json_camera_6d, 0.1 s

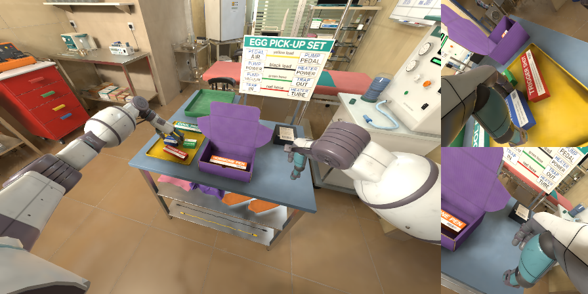R 277 75 581, 0 72 69, 28 -67 69, 60, tips 22 18 153, 30 98 155, 6 98 155. L -290 -45 916, 7 53 85, -97 -18 19, 81, tips 21 -7 153, 30 -109 155, 6 -109 154. Base. Head 16 44. Camera 635, 0 -72 -69
{"right": {"position": [0.277, 0.075, 0.581], "rotation": [-0.961, -0.189, 0.202, 0.277, -0.666, 0.692], "gripper": 0.060, "thumb": [0.022, 0.018, 0.153], "index": [0.030, 0.098, 0.155], "middle": [0.006, 0.098, 0.155]}, "left": {"position": [-0.290, -0.045, 0.916], "rotation": [-0.253, 0.829, -0.499, -0.965, -0.180, 0.190], "gripper": 0.081, "thumb": [0.021, -0.007, 0.153], "index": [0.030, -0.109, 0.155], "middle": [0.006, -0.109, 0.154]}, "base": [0.000, 0.000, 0.000], "head": [0.281, 0.768]}

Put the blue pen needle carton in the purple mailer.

{"right": {"position": [0.277, 0.075, 0.581], "rotation": [-0.961, -0.189, 0.202, 0.276, -0.666, 0.692], "gripper": 0.061, "thumb": [0.022, 0.017, 0.153], "index": [0.030, 0.098, 0.155], "middle": [0.006, 0.098, 0.154]}, "left": {"position": [-0.290, -0.050, 0.911], "rotation": [-0.253, 0.829, -0.499, -0.965, -0.180, 0.190], "gripper": 0.065, "thumb": [0.022, -0.022, 0.153], "index": [0.030, -0.100, 0.155], "middle": [0.006, -0.103, 0.154]}, "base": [0.000, 0.000, 0.000], "head": [0.280, 0.768]}
